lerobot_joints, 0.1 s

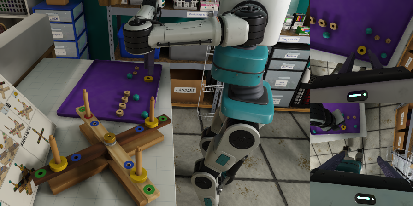R joints 140 38 -92 115 -42 98 -100, 278 -128 347, 0 0 -100, 0 -100 0, 128. L joints 83 23 -87 105 -96 92 115, 403 52 64, -1 1 -100, 55 -83 -1, 51. Torso joints 386. Base. Camera 102 991 568, 22 -79 -57, -95 -29 3
{"right_j1.pos": 140.4, "right_j2.pos": 38.0, "right_j3.pos": -92.4, "right_j4.pos": 115.3, "right_j5.pos": -41.6, "right_j6.pos": 98.3, "right_j7.pos": -99.8, "right_grip.pos": 100, "left_j1.pos": 83.1, "left_j2.pos": 22.9, "left_j3.pos": -87.3, "left_j4.pos": 104.7, "left_j5.pos": -95.8, "left_j6.pos": 92.3, "left_j7.pos": 115.2, "left_grip.pos": 40, "t1.pos": 385.9, "forward.pos": 0.0, "left.pos": 0.0, "turn_left.pos": 0.0}

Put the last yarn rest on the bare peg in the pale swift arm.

{"right_j1.pos": 140.4, "right_j2.pos": 38.1, "right_j3.pos": -92.4, "right_j4.pos": 115.4, "right_j5.pos": -41.6, "right_j6.pos": 98.2, "right_j7.pos": -99.8, "right_grip.pos": 100, "left_j1.pos": 81.3, "left_j2.pos": 23.2, "left_j3.pos": -88.4, "left_j4.pos": 104.6, "left_j5.pos": -98.1, "left_j6.pos": 90.4, "left_j7.pos": 115.0, "left_grip.pos": 40, "t1.pos": 386.0, "forward.pos": -0.1, "left.pos": 0.0, "turn_left.pos": 0.0}
